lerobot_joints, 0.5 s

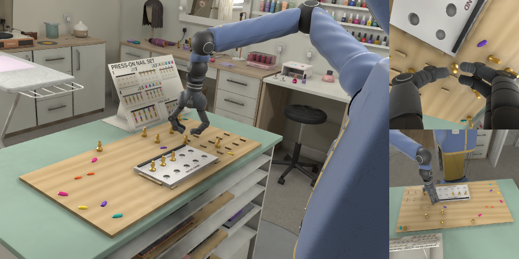R joints 120 53 -126 111 -70 10 128, 719 -375 869, 5 2 -100, 95 29 6, 20, tips 0 -22 159, 15 20 160, -15 20 160. Torso joints 571. Base. Camera 88 860 1443, 40 -83 -37, -88 -47 9
{"j1.pos": 120.0, "j2.pos": 52.8, "j3.pos": -126.3, "j4.pos": 110.9, "j5.pos": -70.1, "j6.pos": 10.4, "j7.pos": 127.7, "grip.pos": 13, "thumb_x.pos": 0.0, "thumb_y.pos": -21.9, "thumb_z.pos": 158.7, "index_x.pos": 15.2, "index_y.pos": 20.3, "index_z.pos": 159.9, "middle_x.pos": -15.2, "middle_y.pos": 20.5, "middle_z.pos": 159.8, "t1.pos": 571.2, "forward.pos": 0.0, "left.pos": 0.0, "turn_left.pos": 0.0}

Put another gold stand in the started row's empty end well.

{"j1.pos": 120.4, "j2.pos": 53.2, "j3.pos": -126.9, "j4.pos": 110.4, "j5.pos": -70.2, "j6.pos": 10.2, "j7.pos": 126.8, "grip.pos": 13, "thumb_x.pos": 0.0, "thumb_y.pos": -22.0, "thumb_z.pos": 158.1, "index_x.pos": 15.2, "index_y.pos": 20.1, "index_z.pos": 159.8, "middle_x.pos": -15.2, "middle_y.pos": 20.1, "middle_z.pos": 159.6, "t1.pos": 570.6, "forward.pos": 0.0, "left.pos": -0.1, "turn_left.pos": -0.1}
